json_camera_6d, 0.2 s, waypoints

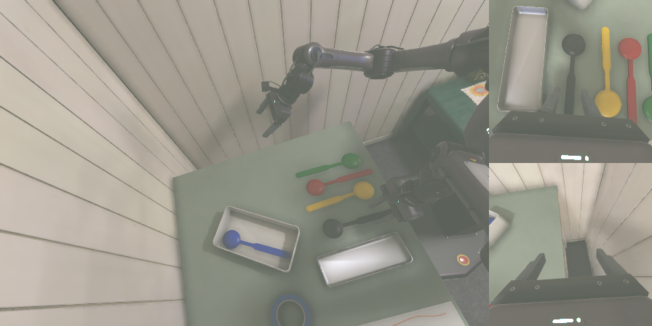R 68 -149 922, -49 50 71, -18 -86 49, 100. L 409 156 777, -28 54 79, -22 -84 50, 42. Camera 879, -20 -45 -87
{"right": {"position": [0.068, -0.149, 0.922], "rotation": [-0.852, -0.117, -0.511, -0.175, -0.856, 0.487], "gripper": 0.100}, "left": {"position": [0.409, 0.156, 0.777], "rotation": [-0.934, 0.031, -0.355, -0.216, -0.841, 0.495], "gripper": 0.042}}

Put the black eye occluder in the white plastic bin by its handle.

{"right": {"position": [0.068, -0.149, 0.922], "rotation": [-0.852, -0.116, -0.511, -0.175, -0.856, 0.487], "gripper": 0.100}, "left": {"position": [0.406, 0.164, 0.792], "rotation": [-0.933, 0.035, -0.357, -0.218, -0.845, 0.488], "gripper": 0.042}}
